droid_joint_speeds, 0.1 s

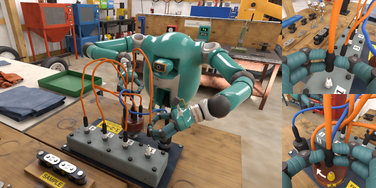R joints 77 59 -63 125 -148 47 -30, 521 -10 218, 69 60 -41, 66 -75 3, 10, tips 0 -14 130, 12 12 129, -12 13 131. L joints 76 52 -55 57 -46 49 -155, 693 148 203, 42 -81 -40, -89 -46 -1, 10, tips 0 15 130, 12 -11 130, -12 -12 131. Torso joints 478. Base. Camera 1149 331 576, -81 -38 -44, -45 89 4

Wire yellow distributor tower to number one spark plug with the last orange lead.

[0.00, 0.00, 0.00, 0.00, 0.00, 0.00, 0.00, 1.00, 0.000, 0.000, 0.000, 0.000, 0.000, 0.000, 0.000, 0.000, 0.000, -0.01, -0.01, 0.00, -0.01, 0.00, 0.00, -0.01, 1.00, 0.000, 0.000, 0.000, 0.000, 0.000, 0.000, 0.000, 0.000, 0.000, 0.000, 0.000, 0.000, 0.00]
